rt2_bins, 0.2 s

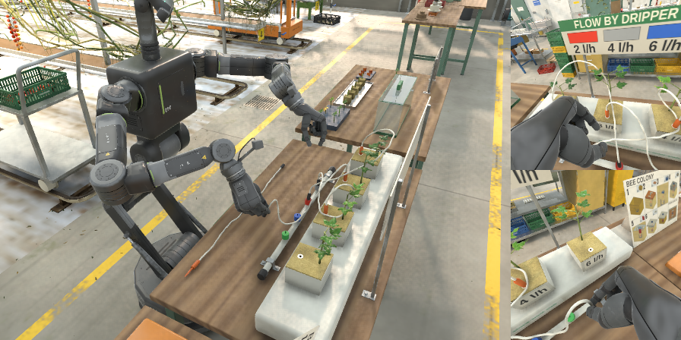R 559 -220 184, 29 50 -82, 58 -77 -26, 0, tips 15 38 125, 16 54 126, 6 45 64, -10 42 57, -22 41 52. L 590 87 262, 24 -40 -88, -85 -52 0, 11, tips 15 -28 125, 15 -65 126, 6 -44 74, -10 -41 66, -21 -39 60. Base. Camera 953 -1012 917, -40 73 -56, 88 47 -1

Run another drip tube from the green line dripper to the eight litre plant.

0 135 143 130 124 103 143 255 127 126 129 127 131 129 128 128 129 128 128 129 128 128 128 128 128 128 128 128 128 225 128 128 128 128 128 128 128 128 128 128 128 128 128 128 128 128 128 128
